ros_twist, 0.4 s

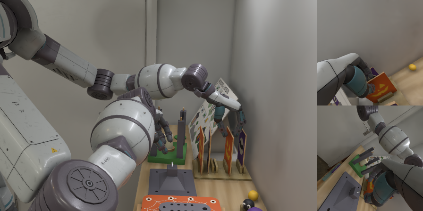R 543 37 985, 47 6 -88, 24 95 20, 40, tips 21 28 153, 30 88 155, 5 88 155. L 816 116 987, 14 -3 -99, -97 21 -14, 18, tips 22 -39 153, 30 -77 154, 6 -78 155. Base. Camera 335 -972 1414, 17 95 -27, 98 -17 2

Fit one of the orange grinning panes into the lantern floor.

right_twist: {linear: {x: 0.000, y: 0.000, z: 0.000}, angular: {x: 0.00, y: 0.00, z: 0.00}}
right_gripper: {position: 0.039}
right_thumb: {thumb_x: 0.000, thumb_y: 0.000, thumb_z: 0.000}
right_index: {index_x: 0.000, index_y: 0.000, index_z: 0.000}
right_middle: {middle_x: 0.000, middle_y: 0.000, middle_z: 0.000}
left_twist: {linear: {x: 0.000, y: -0.001, z: -0.004}, angular: {x: 0.00, y: 0.00, z: 0.00}}
left_gripper: {position: 0.017}
left_thumb: {thumb_x: 0.000, thumb_y: 0.000, thumb_z: 0.000}
left_index: {index_x: 0.000, index_y: 0.000, index_z: 0.000}
left_middle: {middle_x: -0.001, middle_y: 0.005, middle_z: -0.001}
cmd_vel: {linear: {x: 0.000, y: 0.000}, angular: {z: 0.000}}
